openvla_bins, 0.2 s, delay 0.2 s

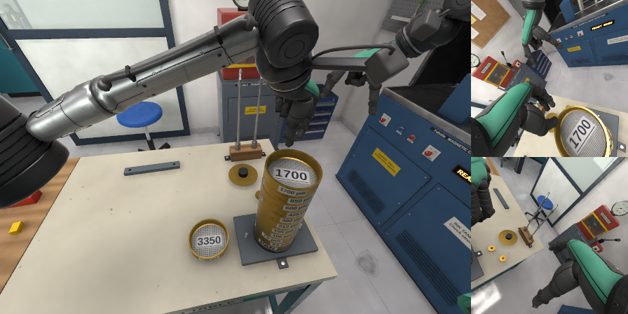R 271 -136 471, -1 74 67, -64 -52 57, 96, tips 15 -12 123, 24 105 124, 6 106 125, -10 40 66, -21 39 60. L 114 -42 382, 0 74 68, -55 57 -62, 19, tips 15 -29 124, 23 -63 125, 6 -63 124, -10 -42 60, -22 -40 54. Base. Camera 1321, 2 -74 -68

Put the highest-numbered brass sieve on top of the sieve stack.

128 128 128 128 128 128 255 128 128 128 128 128 128 128 128 128 128 128 128 128 128 128 105 152 144 128 121 121 52 128 128 128 128 128 128 128 128 128 128 128 128 128 128 129 128 128 128
